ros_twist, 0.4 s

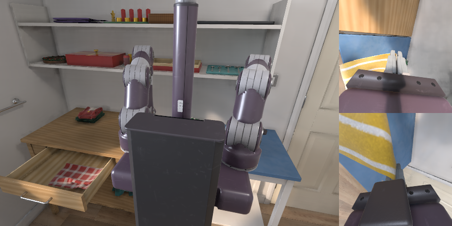R 485 -282 982, 73 -16 -66, 68 7 73, 6. L 484 271 995, 73 14 -67, 68 -6 73, 6. Base. Camera -510 -70 1537, 88 20 -42, 23 -97 1

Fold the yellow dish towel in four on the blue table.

right_twist: {linear: {x: 0.044, y: 0.000, z: -0.035}, angular: {x: 0.06, y: -0.03, z: -0.02}}
right_gripper: {position: 0.000}
left_twist: {linear: {x: 0.009, y: -0.003, z: -0.019}, angular: {x: 0.02, y: 0.04, z: -0.04}}
left_gripper: {position: 0.007}
cmd_vel: {linear: {x: 0.000, y: 0.000}, angular: {z: 0.000}}
